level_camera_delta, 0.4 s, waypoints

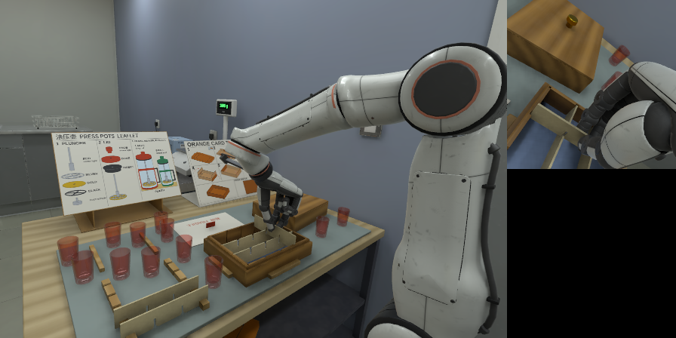R 84 341 738, 4 100 2, 76 -4 65, 0, tips 21 58 176, 34 77 178, 9 77 178, -14 61 79, -31 59 72. Base. Camera 1278, 1 23 97, 100 -6 0

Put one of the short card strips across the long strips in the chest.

R500517500t501516495i498491497m499491496r499500500l501500500 B500500500
